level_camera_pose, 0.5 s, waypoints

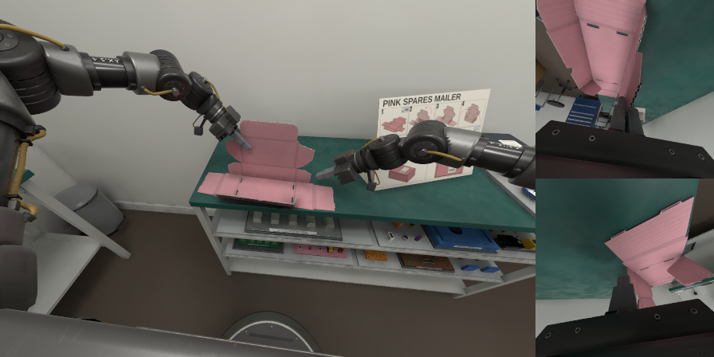R 182 435 439, -66 70 28, -43 -4 -90, 0. L -66 340 487, 64 77 -10, 17 0 99, 2. Base. Head 6 46. Camera 484, 0 71 70, 100 0 0
R546609360434570528457496410000 L483585372564577490517500599002 B500500500 E500500

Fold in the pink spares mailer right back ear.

R536610362434568533444485418000 L483586372563577489517500599000
